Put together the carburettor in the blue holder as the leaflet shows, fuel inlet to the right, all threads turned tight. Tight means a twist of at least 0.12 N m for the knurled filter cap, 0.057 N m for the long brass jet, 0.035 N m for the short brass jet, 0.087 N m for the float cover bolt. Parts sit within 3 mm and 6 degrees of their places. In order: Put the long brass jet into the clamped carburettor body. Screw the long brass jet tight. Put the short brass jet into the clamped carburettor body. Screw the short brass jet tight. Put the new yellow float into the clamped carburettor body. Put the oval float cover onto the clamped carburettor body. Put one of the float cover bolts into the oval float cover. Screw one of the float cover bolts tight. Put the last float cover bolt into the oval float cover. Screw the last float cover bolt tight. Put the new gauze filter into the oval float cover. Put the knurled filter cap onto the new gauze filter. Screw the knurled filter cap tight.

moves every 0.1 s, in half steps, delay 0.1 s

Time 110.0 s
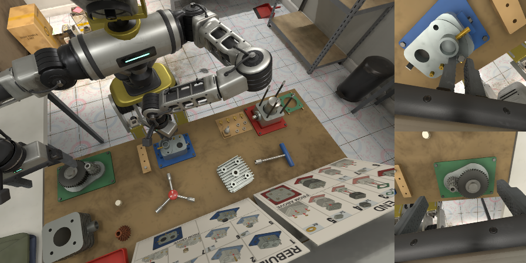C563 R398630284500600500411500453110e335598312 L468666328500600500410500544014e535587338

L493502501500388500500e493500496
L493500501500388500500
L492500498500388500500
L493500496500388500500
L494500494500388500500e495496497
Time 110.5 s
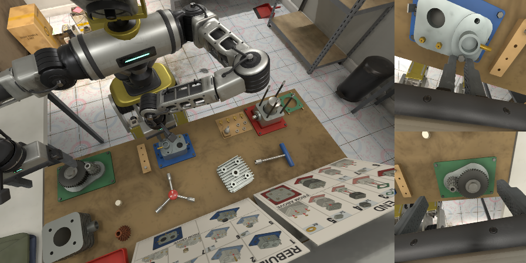C563 R398630284500600500411500453110e335598312 L466666328500600500417500445014e534588337

L497500494500388500500
L497500494501396498494
L497500496500436500500
L499500497500476500496
L500500500500496500500
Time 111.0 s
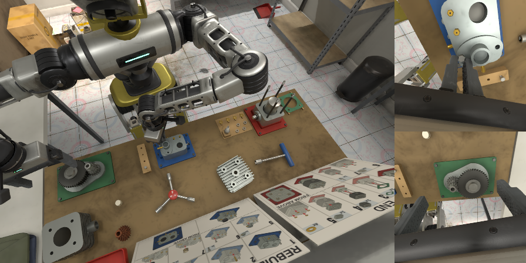C563 R398630284500600500411500453110e335598312 L465666327500600500483500401009e533588337

L500500500500508500497
L501500503500548500497
L502500505500588500497
L504500505500608500497e505492503
L506500506500612500497
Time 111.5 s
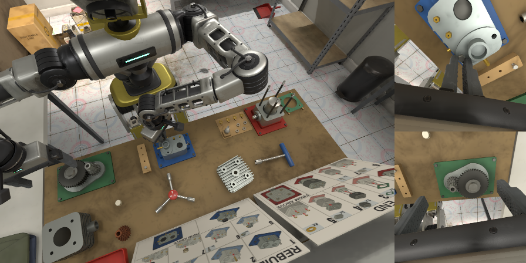C563 R398630284500600500411500453110e335598312 L466666327500600500443500418009e533588337

L507500504500612500500
L508500502500612500497
L507500499500612500497e505496503
L507500499500612500497
L508500498500612500497
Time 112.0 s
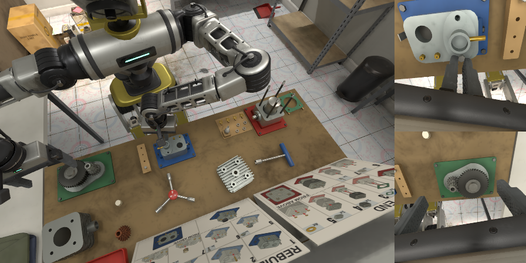C563 R398630284500600500411500453110e335598312 L468666328500600500402500519009e535587338

L506500497500604500497
L504500497500566500500
L501500498500524500505
hold
hold
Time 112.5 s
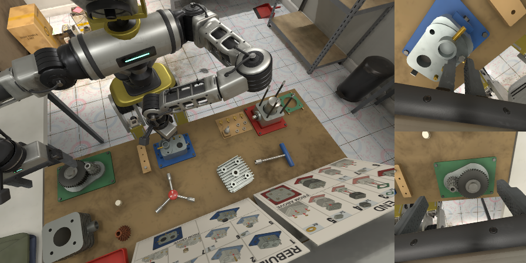C563 R398630284500600500411500453110e335598312 L468666328500600500424500565014e536588338

hold
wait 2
L496500503500454500500e498494499
L495500504500406500500
L494500503500390500500
L493500501500388500500e493498496
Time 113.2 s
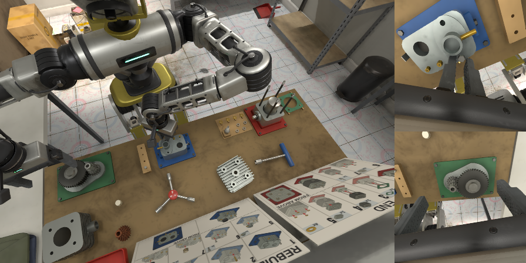C563 R398630284500600500411500453110e335598312 L468666328500600500403500525014e535587338

L492500498498388499500
L492500498498388499500
L493500496500388500500
L496500495500388500500e496500498
L497500494500388500500
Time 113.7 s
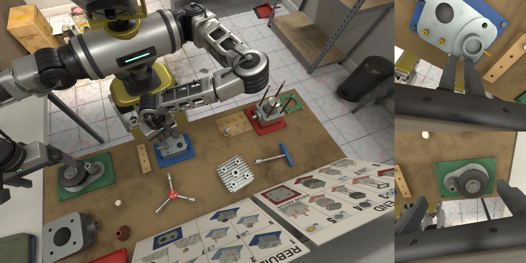C563 R398630284500600500411500453110e335598312 L466666328500600500430500429014e534588337

L497500494500396500494
L497500496500434500500
hold
L500500500500498500496
hold
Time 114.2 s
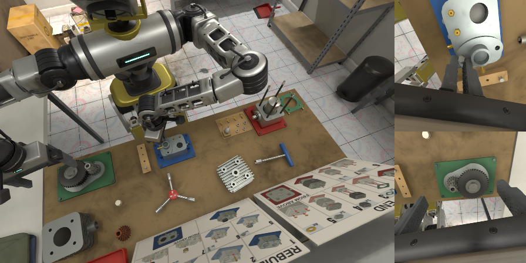C563 R398630284500600500411500453110e335598312 L465666327500600500483500401009e533588337

L500500500500500500500
L500500500500508500500
L501500503500546500500
L502500505500588500500e502494501
L503500506500608500500
L506500506500612500500
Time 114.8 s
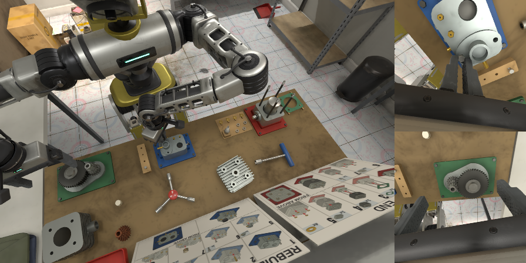C563 R398630284500600500411500453110e335598312 L466666327500600500442500418009e533588337

L507500504500612500500
L507500504500612500500e503492504
L508500502500612500500
L507500499501612498500
L507500499501610498500
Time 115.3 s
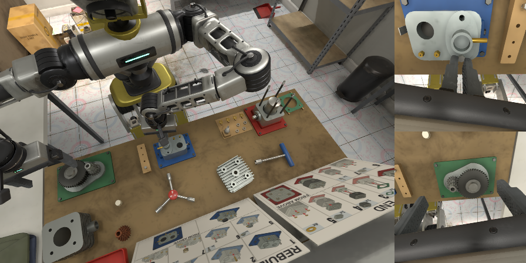C563 R398630284500600500412500453110e335598312 L467666328500600500400500499009e535587338

L506500497500604500500
L504500497500566500500
L503500499500524500510
L500500500500504500505
L500500500500492500500
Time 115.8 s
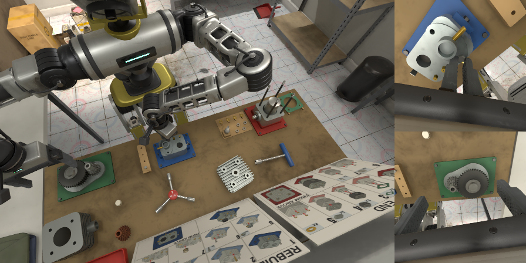C563 R398630284500600500411500453110e335598312 L469666328500600500423500564020e536587338

L496500503500452500500e496494498
L494500503500412500500
L492500502500392500500
L493500501500388500500
L494500499500388500500e495496497
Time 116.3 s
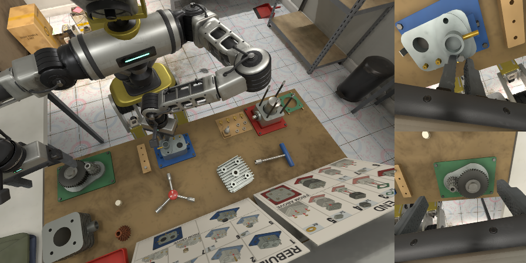C563 R398630284500600500411500453110e335598312 L467666328500600500400500505014e535588338

L493500496500388500500
L493500496500388500500
L493500496500388500500
L497500494500388500500e496498498
L498500492500396500494
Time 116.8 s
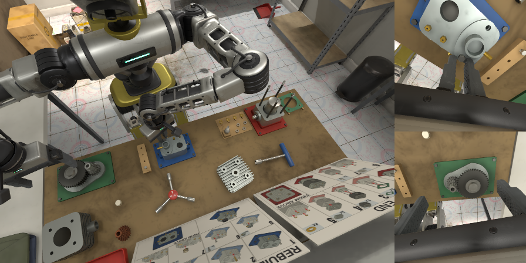C563 R398630284500600500411500453110e335598312 L466666328500600500438500422014e533588337

L498500495500434500500
L498500499500476500496
hold
L499500502500508500497
L501500503500548500497
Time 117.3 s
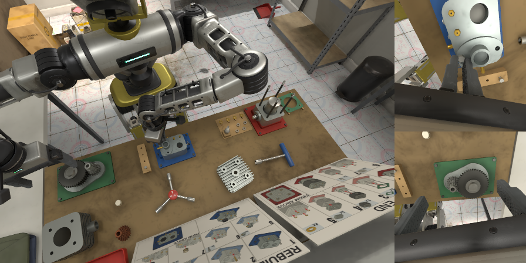C563 R398630284500600500411500453110e335598312 L465666327500600500483500401009e533588337

L502500505500590500497
L503500506500608500497
L506500506500612500497e501494503
L506500506500612500497e507492504
L507500504500612500497e507498504
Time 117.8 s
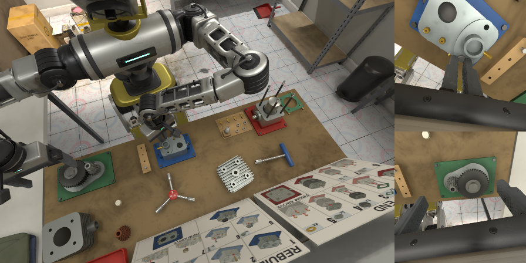C563 R398630284500600500411500453110e335598312 L466666328500600500414500449009e534587337

L508500502500612500497e509498505
L507500499500612500497e503496504
L507500499501612498497
L508500498500604500497
L505500498502564501500
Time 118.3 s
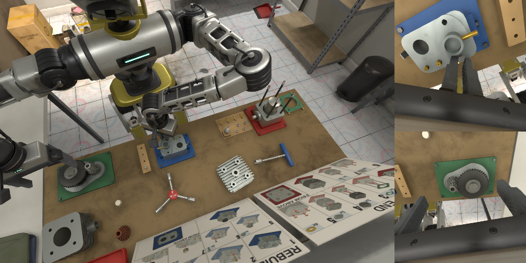C563 R398630284500600500411500453110e335598312 L468666328500600500408500540009e535587338

L503500499500524500510
L502500501501504498505
hold
hold
hold
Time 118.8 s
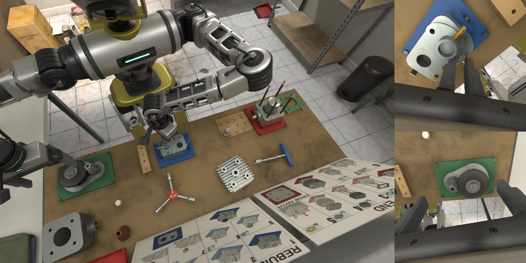C563 R398630284500600500411500453110e335598312 L469666328500600500423500564014e536587338

hold
L496500500500460500500
L493500501500420500500e493496496
L493500501500406500500
L496500500498404499500
L495500497498404499500
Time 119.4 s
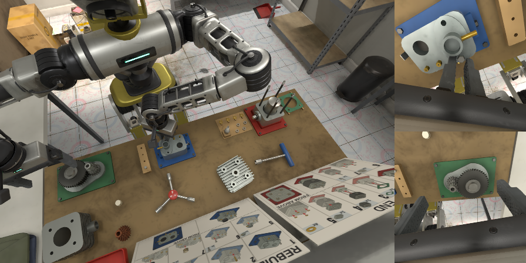C563 R398630284500600500411500453110e335598312 L468666328500600500403500523014e535587338

L495500497500410500486
L496500498500444500500
L500500500500480500500
hold
L500500500500508500500
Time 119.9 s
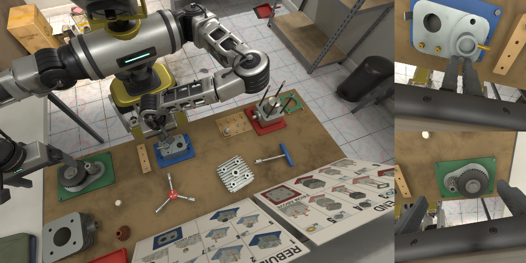C563 R398630284500600500411500453110e335598312 L467666328500600500407500462009e534588337

L503500499500548500500e504490502
L504500500500592500500
L505500498500614500500
L505500498500610500500
L503500499500570500500
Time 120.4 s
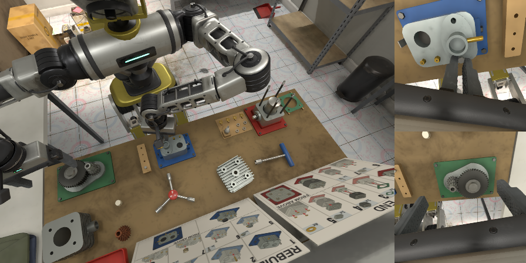C563 R398630284500600500411500453110e335598312 L468666327500600500404500528010e535588338

L502500501500526500510
L500500500500504500504
hold
hold
hold
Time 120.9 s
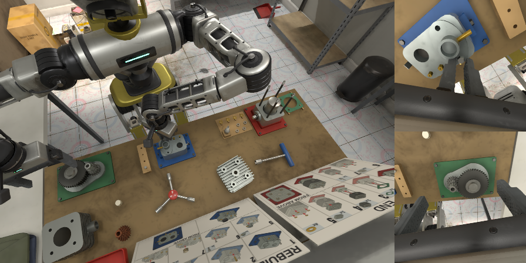C563 R398630284500600500411500453110e335598312 L468666327500600500412500547014e535588338

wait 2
L503478504
L500458500500496500506
L484462475500478500500e482476495
L464480444500458500500e459486480
L448492420500446500500
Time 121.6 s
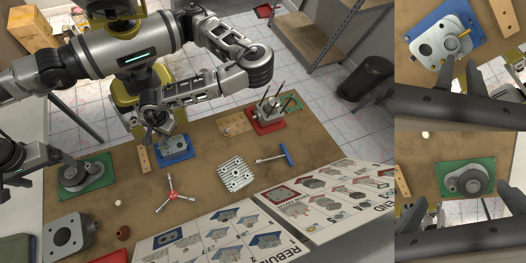C563 R398630284500600500411500453110e335598312 L467660326500600500409500541020e534584338

L442498410500440500500
L440508409500436500500
L445522416499436502500
L465544447497446501500e446526482
L486560479498458499500
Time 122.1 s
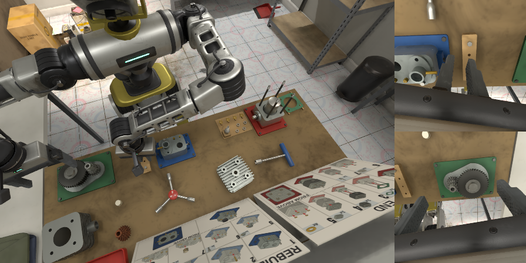C563 R398630284500600500411500453110e335598312 L452661303500600501401500486020e516588330

L497554496500474500500
L500538500499490502500
L500520500
hold
hold
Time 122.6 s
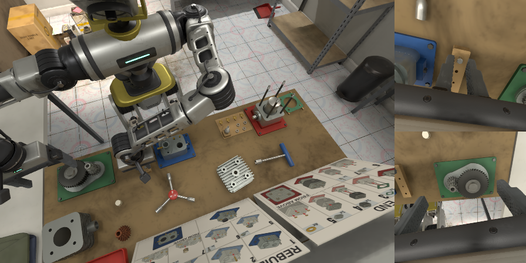C563 R398630284500600500411500453110e335598312 L450672300500600501406500465020e512594329

hold
L499510497
L499520497
L498522499
L500518500
hold
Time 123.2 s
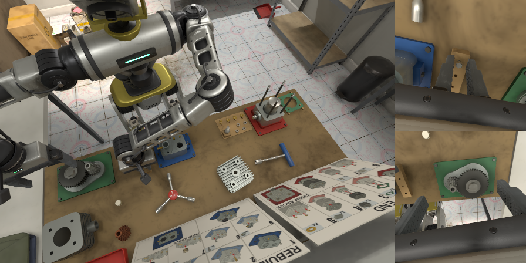C563 R398630284500600500411500453110e335598312 L450676300500600500406500466020e511597328

hold
L500500500500500500492
hold
L500500500500500500495
hold
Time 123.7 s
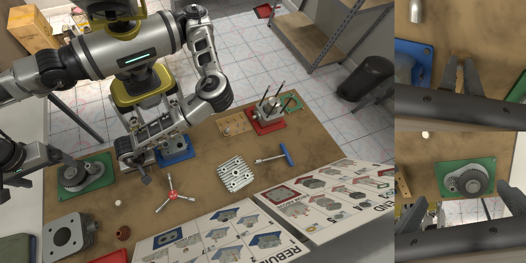C563 R398630284500600500411500453110e335598312 L450677300500600500406500466012e511597328

hold
hold
L500480500500500500497
L500458500500496500500
L500438500500478500497e507458504
L503424504500454500497e506446506
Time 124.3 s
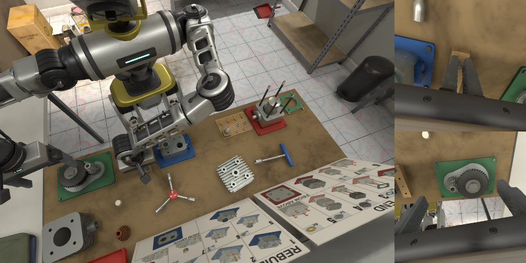C563 R398630284500600500411500453110e335598312 L450672300500600500406500465009e512595329

L525422513501432498497
L551432527500416500497
L578460542500414500497
L591488551500420500497e584462543
L584504547502432501497
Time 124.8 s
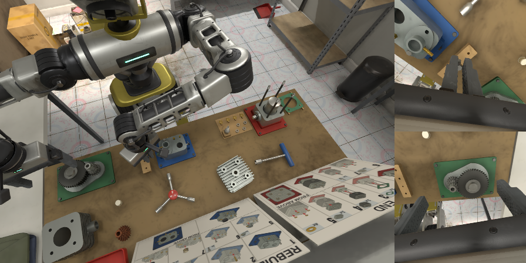C563 R398630284500600500411500453110e335598312 L460655305500600500445500416009e524581334

L564510537503446499497
L537520520501470498497
L512524507501490498497
L501518503
L498506499500500500497
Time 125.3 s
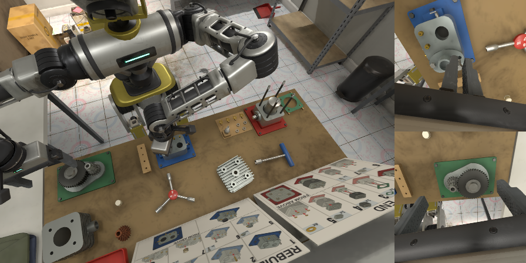C563 R398630284500600500411500453110e335598312 L474658313500600500482500402009e536579341

L500502500500500500497
L500500500500500500497
L500500500500500500497
L498506499500500500497
L498510499500500500497
L500512500
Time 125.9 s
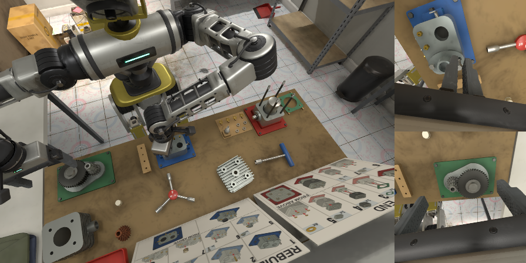C563 R398630284500600500411500453110e335598312 L474660313500600500483500402009e535579340

L500512500
L500514500
L500512500
hold
L500502500500500500497
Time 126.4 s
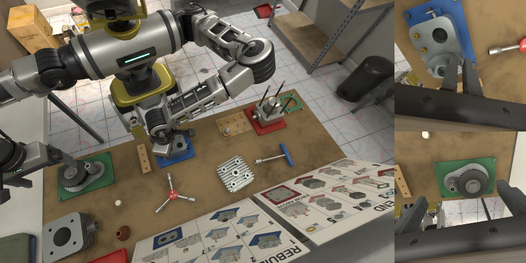C563 R398630284500600500411500453110e335598312 L474663313500600500483500402009e535581339

hold
L500500500500500500497
L500498500500500500497
hold
L500500500500500500497
L500500500500500500497
hold
L500502500
L500508500
L500514500500508500500
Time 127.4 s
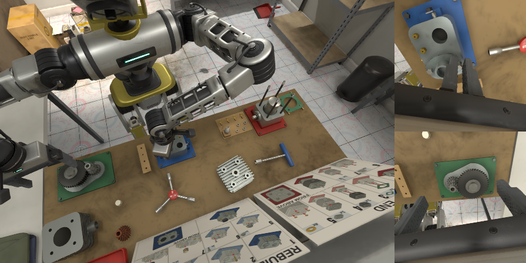C563 R398630284500600500411500453110e335598312 L474664313500600500483500402009e535582339

L499510497500546500500e499506497
L497504494499588502500e501508498
L497504494500608500500
L494504494500612500500e497510496
L493504496500612500500e497510496
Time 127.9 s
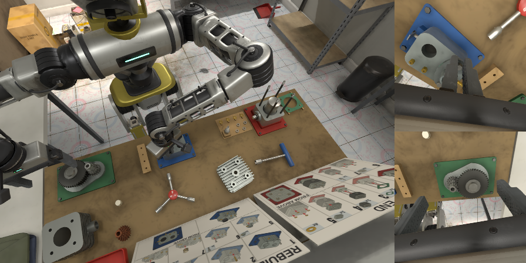C563 R398630284500600500411500453110e335598312 L473665312500600500427500432009e535584339

L492504498502612501500e497510496
L491504500502612501500e497508496
L493504501500612500500e499510497
L492504502500612500500
L494502503500606500500e496506498
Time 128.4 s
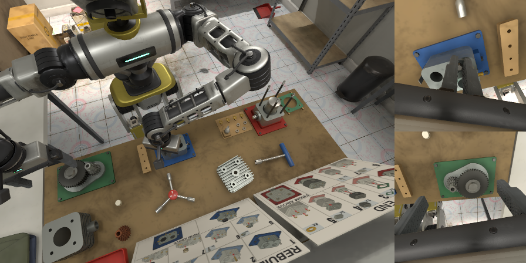C563 R398630284500600500411500453110e335598312 L471665311500600500404500529009e534586338

L496502503500568500500
L499502502500524500510
L500502500500504500505
hold
hold
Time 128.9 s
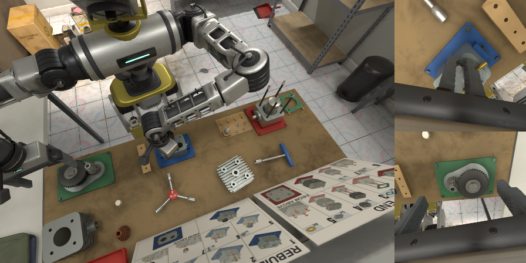C563 R398630284500600500411500453110e335598312 L470665312501600500423501564014e533587337

L500500500500492500500
L503500499500454500500
L506500497500412500500
L508500498500392500500e507494504
L507500499500388500500
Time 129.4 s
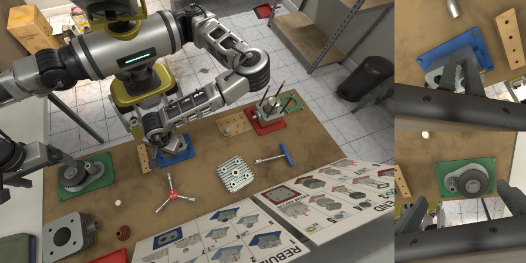C563 R398630284500600500411500453110e335598312 L471665312500600500403500525014e534587338

L506500501500388500500e503486504
L508500502500388500500
L507498504498388499500
L506500506500388500500e503488504
L503500506500388500500e503488504
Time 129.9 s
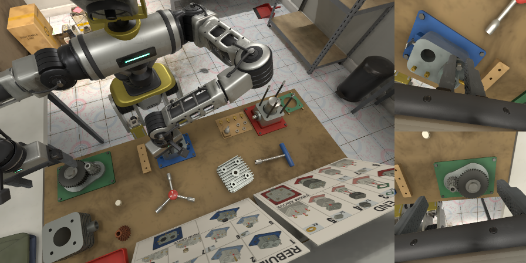C563 R398630284500600500411500453110e335598312 L473665312500600500430500429014e535584339

L503500506500396500494
L503500504500434500500
L502500501500476500496
hold
L500500500500508500497
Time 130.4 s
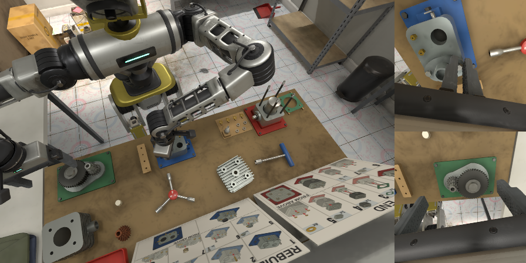C563 R398630284500600500411500453110e335598312 L474665313500600500483500401009e535583339

L499500497500548500497e496500498
L498500495500588500497
L497500494500608500500e497508496
L494500494500612500497
L494500494500612500497e496508495
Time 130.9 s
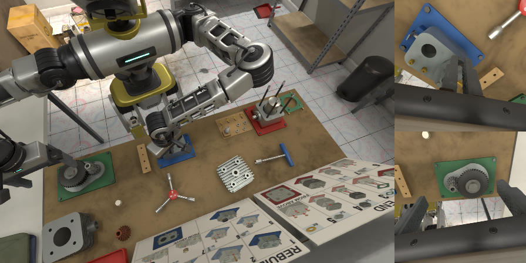C563 R398630284500600500411500453110e335598312 L473665312500600500427500432009e535584339

L493500496500612500500e493504496
L492500498500612500497e493504496
L493500501500612500497e499510497
L493500501499612502500
L494500503499604502497e496504498
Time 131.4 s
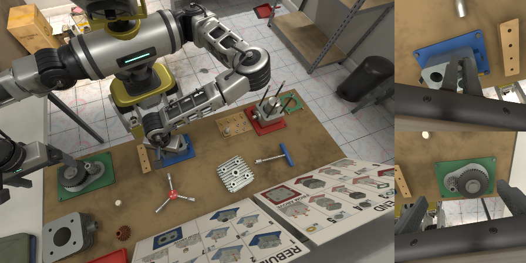C563 R398630284500600500411500453110e335598312 L471665312500600500404500530009e534586338

L496500503500564500500
L499500502500524500510
L500500500500504500505
hold
hold
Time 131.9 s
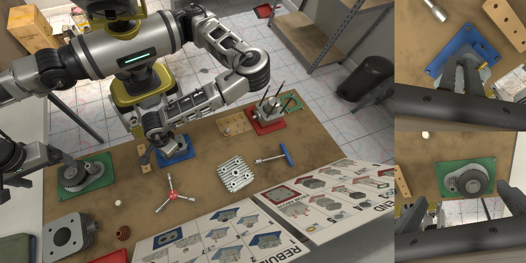C563 R398630284500600500411500453110e335598312 L471665312500600500423500564014e534587337

hold
hold
L503500499500454500500
L506500497500406500500
L506500497500390500500e505496503
L507500499500388500500
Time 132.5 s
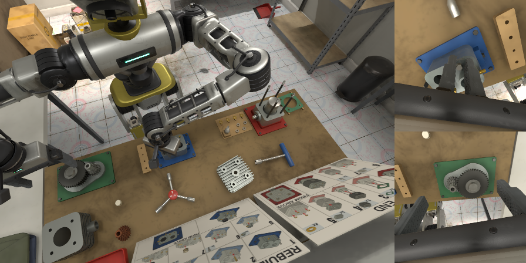C563 R398630284500600500411500453110e335598312 L471665312500600500403500525014e534587338

L507500499500388500500e501488503
L508500502500388500500
L507498504500388500500
L506500506500388500500e503490504
L503500506500388500500e496482503
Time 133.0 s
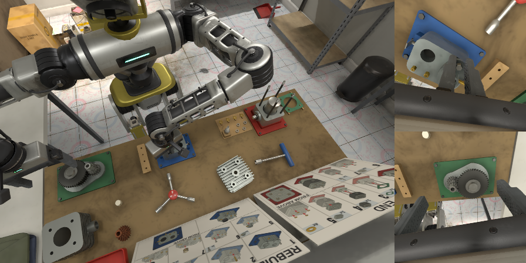C563 R398630284500600500411500453110e335598312 L473665312500600500430500429014e535585339

L501500507500396500494
L503500504501436498500
L502500501500476500500
L503500499500496500496
hold
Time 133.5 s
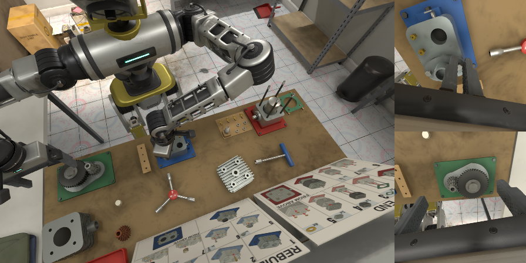C563 R398630284500600500411500453110e335598312 L474665313500600500483500401009e535582339

hold
L501500498500508500500
L500500496500546500500
L498500495500588500500
L497500494500608500500e497506496
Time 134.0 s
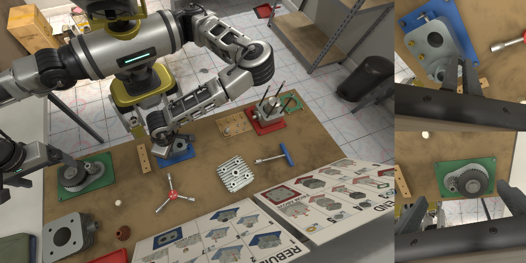C563 R398630284500600500411500453110e335598312 L473665313499600500461500408009e535583339

L497500494498612499500
L494500494498612499500
L493500496500612500500e497510496
L493500496500612500500e493502496
L492500498500612500500e495502497
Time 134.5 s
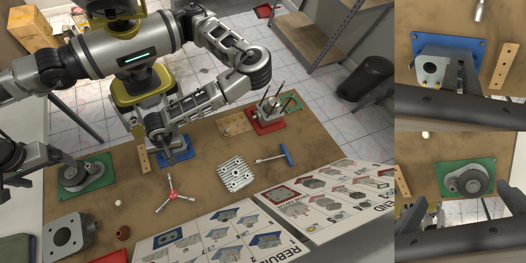C563 R398630284500600500411500453110e335598312 L472665312500600500401500488009e534586338

L493500501499612502500e501510498
L493500501499604502500
L496500500500566500500
L498500499500524500510
L498500499500504500505
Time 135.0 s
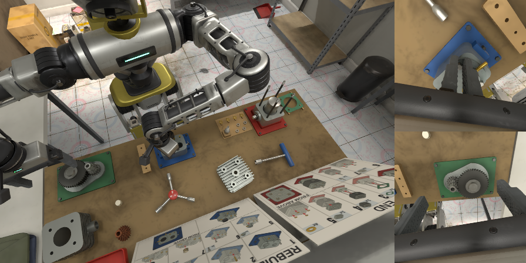C563 R398630284500600500411500453110e335598312 L471665312501600500423501564011e534587337

L499500502502492501500
L503500499500452500500e499490502
L506500497500410500500
L507500499500392500500
L507500499500388500500e503490504
